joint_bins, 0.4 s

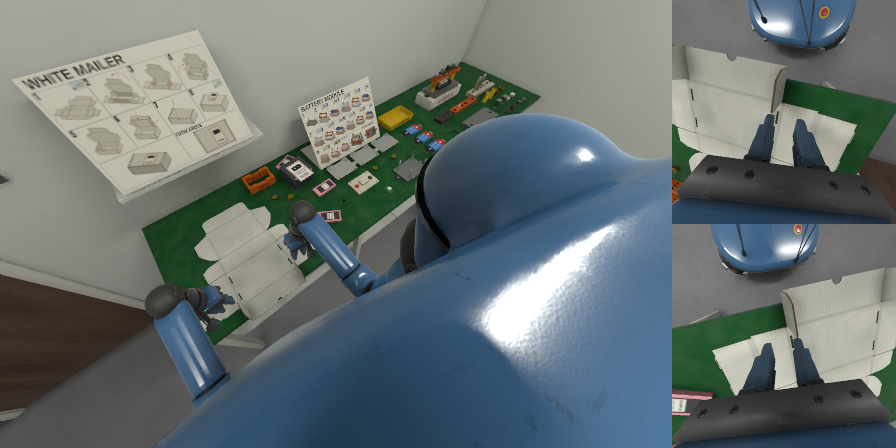R joints -4 -2 111 14 -107 9, 420 -142 94, 1 23 -97, 1 97 23, 28. L joints -4 -1 111 14 -108 8, 420 141 96, 0 -23 -97, 1 97 -23, 28. Torso joints 722. Base. Camera 81 -43 852, 39 -32 -86, -63 -77 0

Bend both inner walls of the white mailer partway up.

165 154 82 111 140 83 75 164 154 81 110 142 83 78 128 128 128 128
